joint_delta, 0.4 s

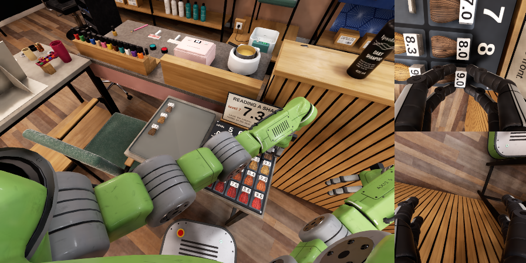R joints 48 -16 77 53 118 150 -20, 357 -504 75, 0 0 -100, 0 100 0, 126, tips 18 -74 147, 18 74 147, -18 74 147, -18 -74 147. L joints -46 57 6 28 145 110 -1, 508 -247 30, 0 -1 -100, 98 -19 0, 14, tips 19 16 146, 18 -14 146, -18 -15 146, -18 14 146. Torso joints 666. Base. Head 10 56. Camera 103 10 700, 54 10 -83, 18 -98 0

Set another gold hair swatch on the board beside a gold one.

R500501500500500500500500 L500507491495505489505503t500502500i500498500m500498500r500502500 B500500500
